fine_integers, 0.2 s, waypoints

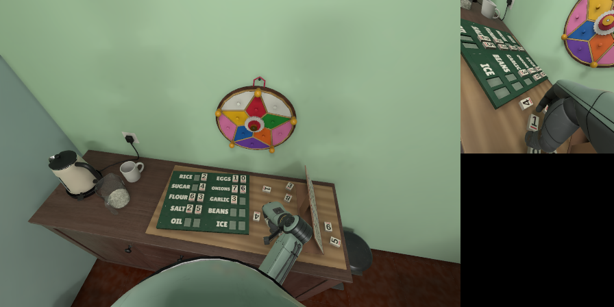R 414 -290 84, 2 -4 -100, 100 0 2, 30, tips 20 23 149, 19 90 150, 8 53 89, -13 48 79. Base. Head -16 49. Camera 105 -22 968, 63 -19 -75, -28 -96 0
41383,-29037,8414,22006,21901,-236,2991,1976,2257,14854,1950,9046,15013,834,5271,8949,-1326,4830,7922,0,0,0,-2865,8496

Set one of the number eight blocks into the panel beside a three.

39227,-32636,7514,21383,21794,-1180,2961,1973,2258,14853,1948,9036,15010,832,5278,8967,-1328,4843,7915,3,1,5,-2858,8496
